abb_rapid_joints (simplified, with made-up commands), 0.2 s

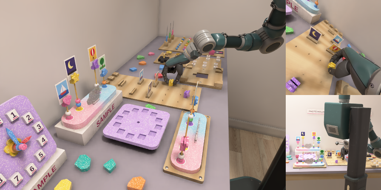R joints -29 27 12 123 3 -65 44, 354 -359 851, 4 -2 -100, 82 -57 4, 17, tips 15 31 125, 24 63 126, 7 63 126, -10 40 66, -21 39 60. Torso joints 802. Base. Camera 669 381 1255, -20 -83 -52, -97 23 1
MoveAbsJ [-28.9,26.7,12.5,122.8,3.2,-65.2,44.0], v10, fine, tool0;
g_MoveTo 17.3;
Set_thumb [15.2,30.8,124.7];
Set_index [23.8,62.8,125.6];
Set_middle [6.7,63.4,125.5];
Set_ring [-9.6,40.5,65.8];
Set_little [-21.4,39.3,59.6];
Set_torso [801.7];
Set_base [0.0,0.0,0.0];

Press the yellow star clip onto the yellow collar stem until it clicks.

g_MoveTo 0.0;
Set_thumb [15.2,36.7,122.7];
Set_index [22.8,58.8,124.6];
Set_middle [5.7,60.4,124.5];
Set_ring [-9.6,40.5,65.4];
Set_little [-21.0,39.4,59.4];
